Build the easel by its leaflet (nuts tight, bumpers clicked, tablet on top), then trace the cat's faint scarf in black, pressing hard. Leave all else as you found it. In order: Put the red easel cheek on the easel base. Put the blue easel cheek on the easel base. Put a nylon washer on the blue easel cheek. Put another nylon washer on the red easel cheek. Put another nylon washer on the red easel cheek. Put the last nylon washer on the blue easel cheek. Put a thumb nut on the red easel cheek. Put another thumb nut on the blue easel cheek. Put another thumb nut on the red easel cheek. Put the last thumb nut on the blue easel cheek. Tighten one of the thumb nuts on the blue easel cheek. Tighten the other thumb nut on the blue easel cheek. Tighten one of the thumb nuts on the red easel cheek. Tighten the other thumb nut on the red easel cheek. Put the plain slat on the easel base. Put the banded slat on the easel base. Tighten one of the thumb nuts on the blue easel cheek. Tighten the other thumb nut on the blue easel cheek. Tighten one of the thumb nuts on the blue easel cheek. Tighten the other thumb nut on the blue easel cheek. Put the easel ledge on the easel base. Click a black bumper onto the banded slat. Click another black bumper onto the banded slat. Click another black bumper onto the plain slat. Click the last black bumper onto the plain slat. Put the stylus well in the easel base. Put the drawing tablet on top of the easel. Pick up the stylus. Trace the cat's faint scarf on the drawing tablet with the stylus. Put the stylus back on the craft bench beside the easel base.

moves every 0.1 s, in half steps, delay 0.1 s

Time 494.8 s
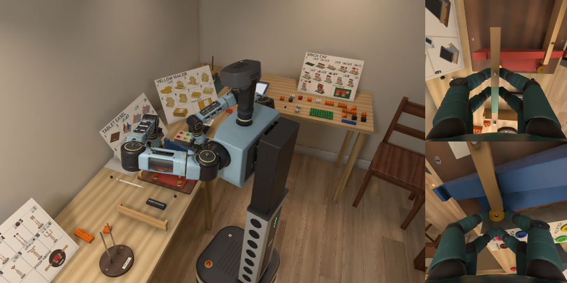C539 R489791590513597522414500552020t518483630i519519630m481505630r481495630e545716616 L431764540497600502594504466005t520509630i519488631m481488630r481509630e431694463

R496498502500452500500t500527485m500463468 Li499541468m499539470r499462469
R496498502500452500500t500528485i500460474m500463468 Li499541468m499539470r499462469
R496498502500452500500e502484504 Li499541468m499539470r499462469
R494498499500452500500 Li499541468m499539470r499462469
R494498499500452500500 Li499541468m499539470r499462469
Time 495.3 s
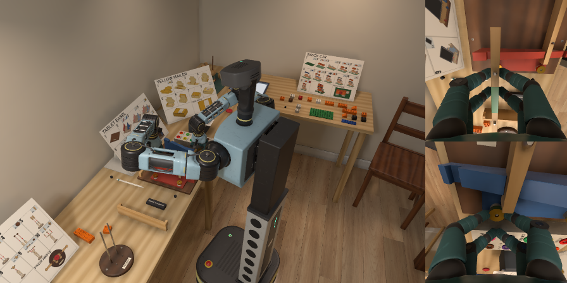C539 R488791591505597526402500519019t519484629i519519630m481505630r481496630e546714617 L431764540497600502594504466005t520509630i519488631m481488630r481509630e431694463

R494498499500452500500 Li499541468m499539470r499462469
R496498500500462500500 Li499541468m499539470r499462469
R498498498500476500500 Li499541468m499539470r499462469
Li499541468m499539470r499462469
Li499541468m499539470r499462469
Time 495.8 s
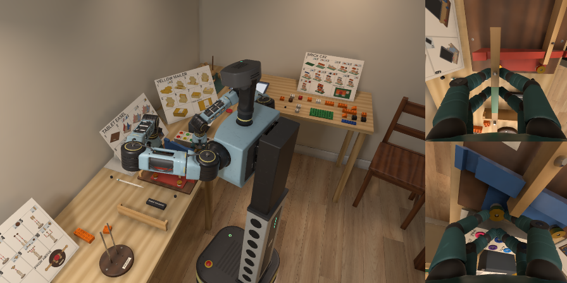C539 R487791591498596526400500494019t519484629i519519630m481505630r481496630e547712618 L431764540497600502594504466005t520509630i519488631m481488630r481509630e431694463

Li499541468m499539470r499462469
Li499541468m499539470r499462469
Li499541468m499539470r499462469
Li499541468m499539470r499462469
Rt500515494i500477490m500478487r500522487 Li499541468m499539470r499462469
R500498498500504500500t500501500i500501500m500499500r500499500 Li499541468m499539470r499462469
Rt500498500i500502500m500502500r500498500 Li499541468m499539470r499462469
R500498498500506500500t500496500i500504500m500504500r500496500 Li499541468m499539470r499462469
R502500498500506500500t500491500i500509500m500515500r500486500 Li499541468m499539470r499462469
R502500498500506500500t500489500i500509500m500517500r500483500 Li499541468m499539470r499462469
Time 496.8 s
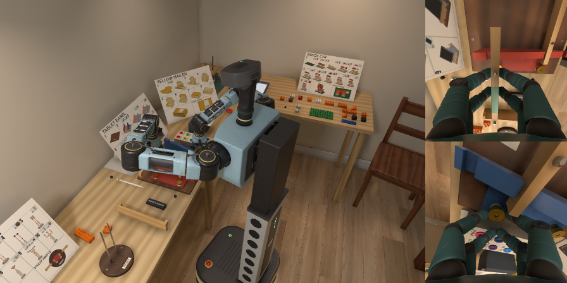C539 R487791591499597526400500496025t519480630i519522630m481508631r481492631e547713618 L431763540497600502594504466005t520509630i519488631m481488630r481509630e431694463

R504500498500506500500t500493501i500504500m500515500r500485500 Li499541468m499539470r499462469
R502498498500506500500t500500501i500499500r500491500 Li499541468m499539470r499462469
R502496498500506500500 Li499541468m499539470r499462469
R502494498500506500500 Li499541468m499539470r499462469
R502488498500508500500 Li499541468m499539470r499462469
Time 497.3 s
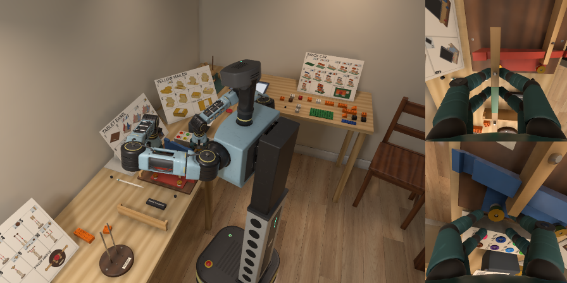C539 R487791591500597526400500501038t519473631i519527631m481525631r481475631e547713617 L431764540497600502594504466005t520509630i519488631m481488630r481509630e431694463

R504476500500510500500 Li499541468m499539470r499462469
R504464500500512500500 Li499541468m499539470r499462469
R504452500500514500500 Li499541468m499539470r499462469
R502456498500512500500 Li499541468m499539470r499462469
R502470498 Li499541468m499539470r499462469
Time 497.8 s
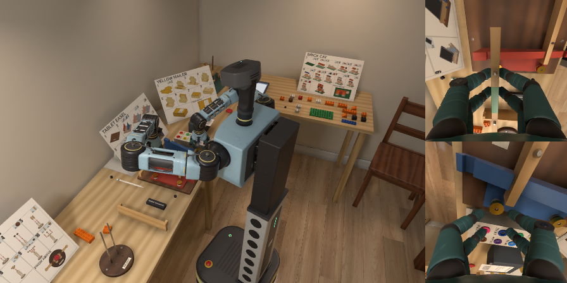C539 R487785591502597526400500509037t519474631i519527631m481526631r481474631e548710618 L431764540497600502594504466005t520509630i519488631m481488630r481509630e431694463

Li499541468m499539470r499462469
Li499541468m499539470r499462469
Li499541468m499539470r499462469
Li499541468m499539470r499462469
R498496500500504500500r500501500 Li499541468m499539470r499462469
R477486508500514500500t500504499i500495499m500494499r500506499 Li499541468m499539470r499462470
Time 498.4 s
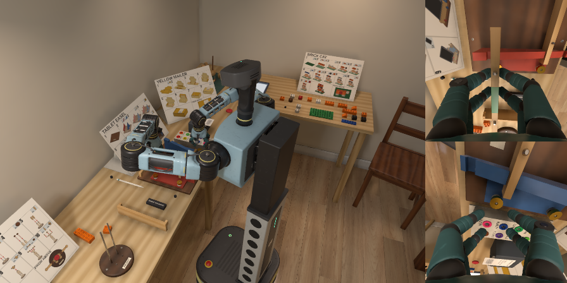C539 R487782591503597526401500512037t519474631i519527631m481526631r481475631e547710618 L431764540497600502594504466005t520509630i519488631m481488630r481509630e431694463

R450472517500528500500t499500500i500500501m500500501r500501500 Li499541468m499539470r499462470
R419468528500548500500t500504499i500494499m500494499r500506499e432492475 Li499541468m499539470r499462469
R398468536502566500500t500499501i500501501m500502501r500498501e415494464 Li499541468m499539470r499462469
R386476539502576502500e400498450 Li499541468m499539470r499462469
R388484539502576502500 Li499541468m499539470r499462470
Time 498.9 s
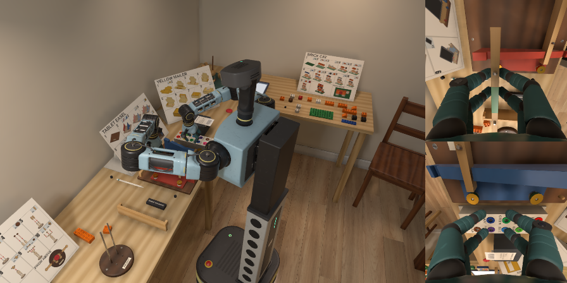C539 R474777596511597524408501540032t519476631i519523631m481523631r481478631e538709615 L431764540497600502594504466005t520509630i519488631m481488630r481509630e431694464

R406506533502560502500r500498500 Li499541468m499539470r499462470
R433524526502538502500m500501500 Li499541468m499539470r499462469
R462526514502518502500 Li499541468m499539470r499462469
R485516507 Li499541468m499539470r499462469
Li499541468m499539470r499462470
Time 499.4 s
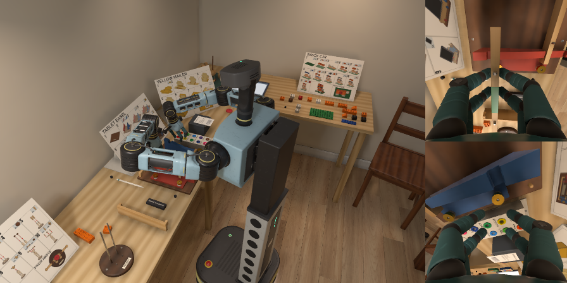C539 R457780602519596518428501569034t519475632i519525631m481525631r481475631e522712603 L431764540497600502594504466005t520509630i519488631m481488630r481509630e431694463

Li499541468m499539470r499462470
Li499541468m499539470r499462469
Li499541468m499539470r499462469
Li499541468m499539470r499462470
Li499541468m499539470r499462470
Li499541468m499539470r499462470
Li499541468m499539470r499462469
R502506498t500501500 Li499541468m499539470r499462469
R502520498 Li499541468m499539470r499462470
